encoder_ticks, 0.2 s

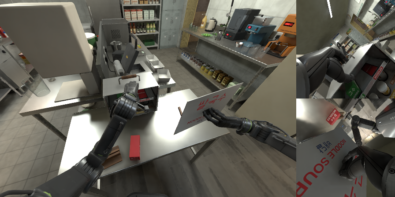R joints 8 78 -33 100 2 53 -29, 479 -285 262, 87 49 3, -49 87 0, 35, tips 12 20 104, 18 52 104, 2 82 105, -11 56 102, -23 58 92. L joints 23 8 -29 123 -19 -75 24, 564 92 297, 61 8 -79, -80 7 -60, 45, tips 12 -11 105, 18 -68 105, 4 -68 105, -11 -69 102, -23 -71 92. Torso joints 757. Base. Camera 135 2 671, 72 4 -70, 5 -100 0
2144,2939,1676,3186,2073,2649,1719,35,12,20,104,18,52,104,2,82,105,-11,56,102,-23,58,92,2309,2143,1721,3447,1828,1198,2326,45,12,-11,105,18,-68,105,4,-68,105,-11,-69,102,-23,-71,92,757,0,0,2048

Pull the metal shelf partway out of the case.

2143,2939,1676,3186,2074,2649,1718,19,15,52,91,17,52,104,4,45,97,-11,56,102,-23,58,92,2274,2082,1722,3325,1707,1213,2436,45,13,-10,105,18,-68,105,4,-68,105,-11,-69,102,-23,-70,92,758,0,0,2048
